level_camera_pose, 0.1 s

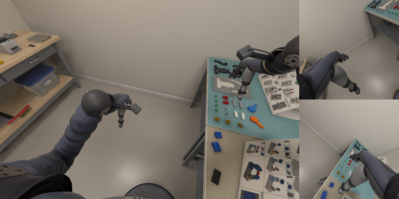R 327 323 343, 0 100 0, 19 0 98, 96, tips 15 -12 123, 21 106 124, 4 106 125, -13 107 122, -28 104 102. L -106 453 305, 0 100 0, -19 0 -98, 96, tips 15 12 123, 21 -106 124, 4 -106 125, -13 -107 122, -28 -104 102. Base. Head 11 50. Camera 701, 0 76 64, 100 0 0
R582581336500600500519500598096t500500500i500500500m500500500r500500500l500500500 L473613326500600500481500402096t500500500i500500500m500500500r500500500l500500500 B500500500 E500500

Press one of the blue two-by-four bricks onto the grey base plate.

L474613326 B522499449
